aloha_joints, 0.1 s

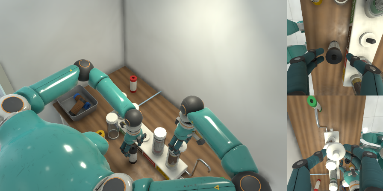R joints 106 84 -86 123 -73 82 72, 374 -249 293, 1 0 -100, -98 20 -1, 39, tips 0 -28 144, 12 28 146, -12 28 146. L joints 92 24 -87 105 -99 77 88, 335 -45 109, 1 1 -100, 98 -21 1, 57, tips 0 37 146, 12 -36 147, -12 -36 147. Torso joints 479. Base. Camera -143 -412 1128, 56 38 -73, 60 -80 4
[1.614, 0.427, -1.526, 1.828, -1.731, 1.343, 1.543, 0.45, 0.000, 0.037, 0.146, 0.012, -0.036, 0.147, -0.012, -0.036, 0.147, 1.852, 1.458, -1.502, 2.150, -1.282, 1.433, 1.251, 0.31, 0.000, -0.028, 0.144, 0.012, 0.028, 0.146, -0.012, 0.028, 0.146, 0.479, 0.000, 0.000, 0.000]

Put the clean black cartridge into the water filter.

[1.613, 0.428, -1.526, 1.828, -1.731, 1.343, 1.545, 0.42, 0.000, 0.034, 0.146, 0.012, -0.032, 0.147, -0.012, -0.032, 0.147, 1.852, 1.458, -1.502, 2.150, -1.282, 1.433, 1.251, 0.19, 0.000, 0.012, 0.124, 0.012, -0.008, 0.131, -0.012, -0.009, 0.130, 0.479, 0.000, 0.000, 0.000]
